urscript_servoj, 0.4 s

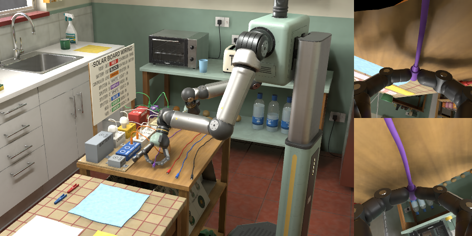R joints 29 7 -55 72 -1 -104 61, 535 -118 17, 13 -53 -84, 95 -18 25, 6, tips 0 -14 129, 23 88 140, 0 10 131, -23 89 140. L joints 1 30 -16 95 -18 -103 64, 424 436 18, -9 59 -81, -86 -46 -24, 6, tips 0 14 128, 23 -89 139, 0 -9 131, -23 -92 138. Torso joints 852. Base. Camera -600 1836 947, 50 -78 -37, -84 -54 1
servoj([0.5062, 0.1160, -0.9553, 1.2598, -0.0259, -1.8084, 1.0703]) # right
rq_move(243) # right
set_thumb([0.000, -0.014, 0.129]) # right
set_index([0.023, 0.088, 0.140]) # right
set_middle([0.000, 0.010, 0.131]) # right
set_ring([-0.023, 0.089, 0.140]) # right
servoj([0.0208, 0.5272, -0.2798, 1.6537, -0.3143, -1.7961, 1.1222]) # left
rq_move(243) # left
set_thumb([0.000, 0.014, 0.128]) # left
set_index([0.023, -0.089, 0.139]) # left
set_middle([0.000, -0.009, 0.131]) # left
set_ring([-0.023, -0.092, 0.138]) # left
set_torso([0.852])
set_base([0.000, 0.000, 0.0000])

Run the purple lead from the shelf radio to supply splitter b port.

servoj([0.5077, 0.1260, -0.9396, 1.3193, -0.0293, -1.8615, 1.0558]) # right
rq_move(255) # right
set_thumb([0.000, -0.012, 0.128]) # right
set_index([0.023, 0.090, 0.139]) # right
set_middle([0.000, 0.005, 0.128]) # right
set_ring([-0.023, 0.091, 0.138]) # right
servoj([0.0114, 0.5192, -0.2416, 1.7053, -0.3158, -1.8421, 1.0884]) # left
rq_move(255) # left
set_thumb([0.000, 0.012, 0.127]) # left
set_middle([0.000, -0.006, 0.129]) # left
set_ring([-0.023, -0.095, 0.135]) # left
set_base([0.000, 0.000, 0.0003])
